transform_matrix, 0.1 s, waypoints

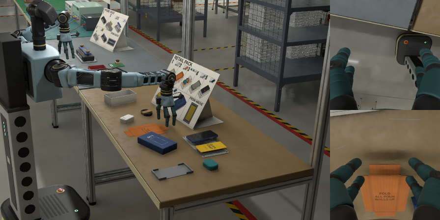R 510 -454 40, 0 0 -100, -12 -99 0, 78, tips 19 -47 131, 19 47 132, -19 47 132, -19 -47 132. L 330 386 198, 0 0 -100, 0 -100 0, 112, tips 19 66 131, 19 -66 131, -19 -66 131, -19 66 131. Base. Camera -647 -2248 962, 50 78 -38, 84 -54 1
right matrix: 0.992 -0.124 0.001 0.510 -0.124 -0.992 0.002 -0.454 0.001 -0.002 -1.000 0.040; gripper: 0.078; thumb: 0.019 -0.047 0.131; index: 0.019 0.047 0.132; middle: -0.019 0.047 0.132; ring: -0.019 -0.047 0.132
left matrix: 1.000 0.000 -0.002 0.330 0.000 -1.000 0.000 0.386 -0.002 0.000 -1.000 0.198; gripper: 0.112; thumb: 0.019 0.066 0.131; index: 0.019 -0.066 0.131; middle: -0.019 -0.066 0.131; ring: -0.019 0.066 0.131
base: 0.000 0.000 0.000

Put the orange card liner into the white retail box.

right matrix: 0.993 -0.121 0.000 0.510 -0.121 -0.993 0.004 -0.455 -0.001 -0.004 -1.000 0.039; gripper: 0.077; index: 0.019 0.048 0.132; middle: -0.019 0.048 0.132
left matrix: 1.000 0.000 -0.001 0.330 0.000 -1.000 0.000 0.387 -0.001 0.000 -1.000 0.198
base: 0.000 0.000 0.001
